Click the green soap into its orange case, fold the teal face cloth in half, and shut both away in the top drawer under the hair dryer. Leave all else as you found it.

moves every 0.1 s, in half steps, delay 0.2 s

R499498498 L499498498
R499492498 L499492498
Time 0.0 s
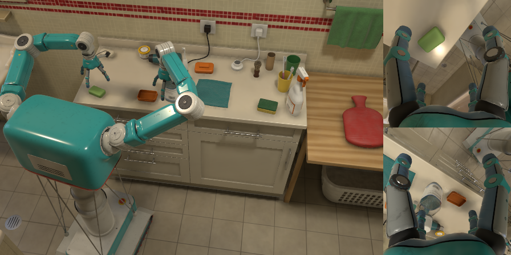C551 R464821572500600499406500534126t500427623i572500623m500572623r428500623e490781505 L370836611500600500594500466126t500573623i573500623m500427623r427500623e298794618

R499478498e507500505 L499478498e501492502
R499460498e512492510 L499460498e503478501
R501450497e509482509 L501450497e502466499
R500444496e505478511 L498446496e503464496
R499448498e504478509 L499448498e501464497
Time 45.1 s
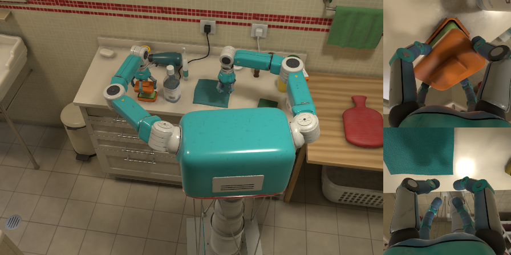C551 R532850595500600500556500417039t500473622i525500622m500525622r475500622e599794567 L429855611500600500599500483096t500555623i540500623m500446623r460500623e410804541

Li467493489r533493489
Li467493489r532493489
Li467493489r532493489
Li467493489r533492489
Li467493489r533492489
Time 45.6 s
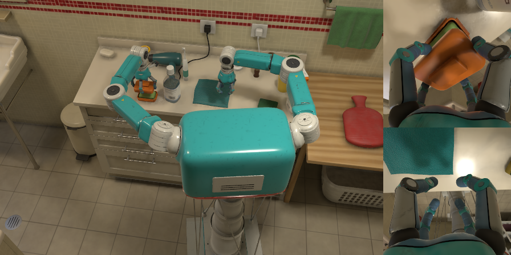C551 R532850595500600500555500417044t500471623i528500623m500529623r472500623e599794567 L429855611500600500599500483096t500555623i540500623m500446623r460500623e410804541

Li467492489r533492489
Li467492489r533492489
R501496498 L501500498i467492489r532492489
L504506500496500502500i467492489r532492489
L508516505493500507500i467492489r532492489
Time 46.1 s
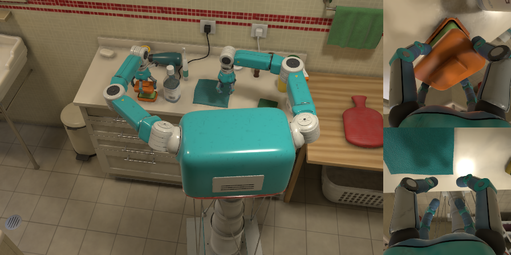C551 R532850595500600500555500417044t500471623i528500623m500529623r472500623e599794567 L429856611500600500599500483096t500555623i540500623m500446623r460500623e410804541

L513530513488498511500i467492489r533492489
L517538515487498513500i467492489r533492489
L514538511488500511500i467492489r532492489
L507532504493500507500i467492489r532492489
L503524499t500479499i467492489r532492489
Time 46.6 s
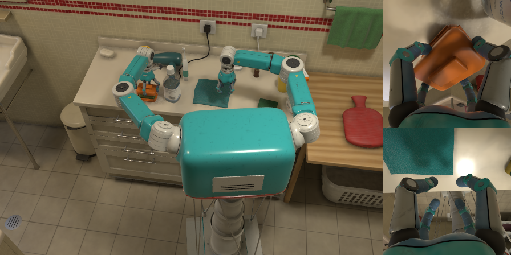C551 R532850595500600500556500417044t500471623i528500623m500529623r472500623e599794567 L432866614490599489598508484097t500556623i540500623m500445623r460500623e421808549

L499516497i467492488m500534494r532492489
L496508495i467492489m500534495r532492490
L492500490i467492489m500535495r532492490
L487498487i467492489m500536494r532492489
L487498487i467492489r533492489
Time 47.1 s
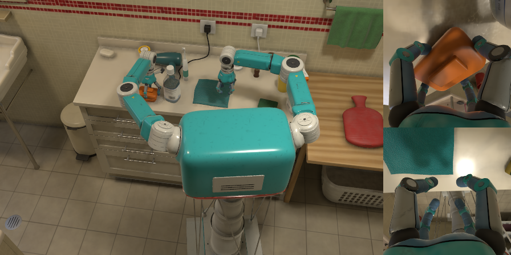C551 R532850595500600500556500417044t500471623i528500623m500529623r472500623e599794567 L431869613489599489598509484099t500557623i540500623m500444623r460500623e421810549

L492498490505500496500i467492489m500534495r533492489
L495500492507500493500i467492489m500535495r533492489
L494502491511500490500i467492489r533492489
L494502491512500489500i467492489m500536494r533492489
L493500493512500489500i467492489r533492489
